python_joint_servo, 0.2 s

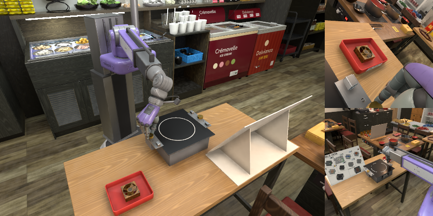R joints 22 83 133 -35 -67 71, 647 -334 112, 1 0 -100, 12 -99 0, 4, tips 10 30 121, 15 65 123, 7 33 70, -8 28 65, -17 31 56. Torso joints 706. Base. Camera 1140 -759 668, -59 60 -54, 71 70 0
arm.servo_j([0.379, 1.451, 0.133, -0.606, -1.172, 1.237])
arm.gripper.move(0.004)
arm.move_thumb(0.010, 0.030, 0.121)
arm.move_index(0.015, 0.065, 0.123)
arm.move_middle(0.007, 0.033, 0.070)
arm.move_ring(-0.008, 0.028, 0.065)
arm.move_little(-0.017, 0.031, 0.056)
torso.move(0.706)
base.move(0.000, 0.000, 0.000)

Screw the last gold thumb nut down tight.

arm.servo_j([0.356, 1.458, 0.158, -0.645, -1.336, 1.445])
arm.gripper.move(0.000)
arm.move_thumb(0.020, 0.051, 0.113)
arm.move_index(0.018, 0.043, 0.117)
arm.move_middle(0.007, 0.032, 0.070)
arm.move_ring(-0.008, 0.028, 0.064)
arm.move_little(-0.016, 0.031, 0.058)
